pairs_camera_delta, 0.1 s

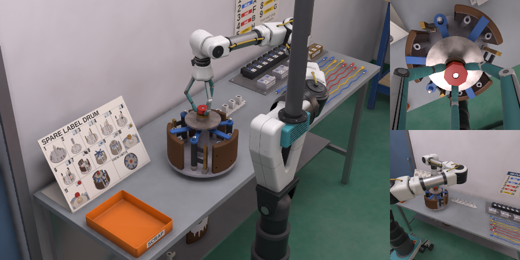R 31 -82 2276, 1 83 55, 99 5 -9, 43, tips 0 -27 200, 26 14 200, -23 13 200. Base. Camera 1463, 1 -83 -56

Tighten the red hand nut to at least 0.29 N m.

position x=+1 y=+0 z=+0 rotation rx=+0.7 ry=+27.6 rz=+18.0 grip=-17 thumb thumb_x=+0 thumb_y=+15 thumb_z=-5 index index_x=-16 index_y=-9 index_z=-5 middle middle_x=+16 middle_y=-9 middle_z=-6 | base forward=+0 left=+0 turn_left=+0.0
